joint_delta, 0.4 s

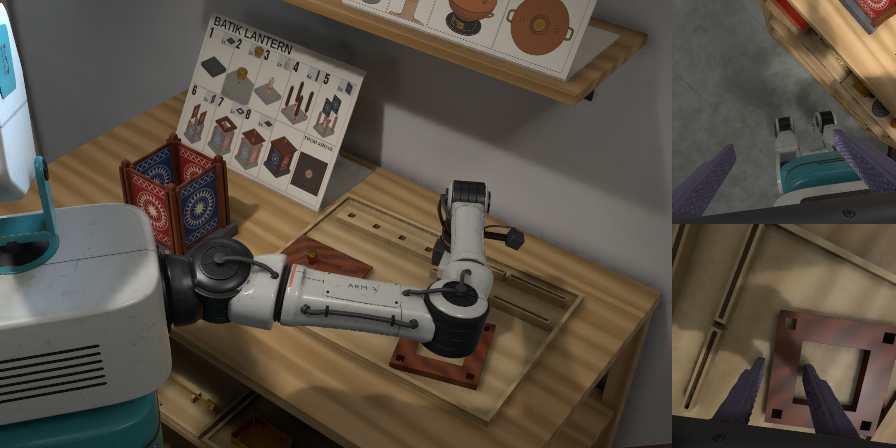R joints 110 114 -113 90 -98 86 -77, 225 -660 845, 1 0 -100, -83 56 0, 50. L joints 150 32 -100 106 -35 99 -107, 284 112 1211, 0 0 -100, 0 -100 0, 128. Torso joints 347. Base. Camera -885 -145 1991, 76 -21 -61, -25 -97 1

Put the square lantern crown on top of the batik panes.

R497500493500501490501460 B500500500
